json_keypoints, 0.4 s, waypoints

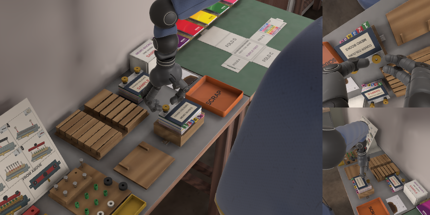R 681 -84 924, 0 -1 -100, 23 97 -1, 34, tips 0 -28 158, 15 29 160, -15 28 160. Base. Camera -295 657 2028, 59 -44 -67, -59 -81 0
{"arm": {"points": [681.5, -83.0, 1044.2, 674.8, -110.0, 924.4, 687.3, -57.4, 924.0], "thumb": [0.0, -27.9, 158.4], "index": [15.2, 29.5, 160.3], "middle": [-15.2, 27.7, 159.5]}, "base": [0.0, 0.0, 0.000]}

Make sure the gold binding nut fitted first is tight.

{"arm": {"points": [690.4, -114.1, 1048.3, 684.0, -139.0, 928.4, 695.6, -90.2, 928.2], "thumb": [0.0, -26.9, 158.4], "index": [15.2, 26.0, 160.4], "middle": [-15.2, 26.0, 160.1]}}
